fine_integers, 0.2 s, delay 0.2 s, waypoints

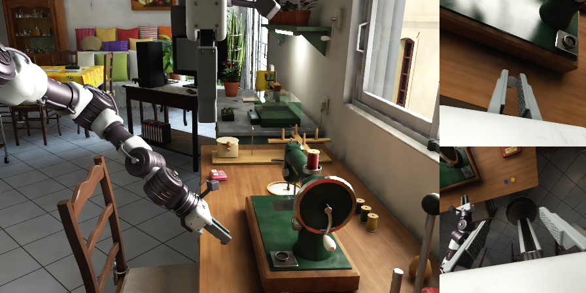R 480 39 483, 0 0 -100, 0 -100 0, 104. L 534 382 55, 71 8 -70, 12 -99 0, 19. Camera 477 -493 594, 4 95 -31, 100 -4 0
47997,3867,48300,31397,12,-18,10400,53360,38181,5504,-28566,-1695,-11897,1891

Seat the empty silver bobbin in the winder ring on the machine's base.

48021,3840,48316,31413,11,0,10400,58115,31990,9504,-28574,-1687,-11866,928
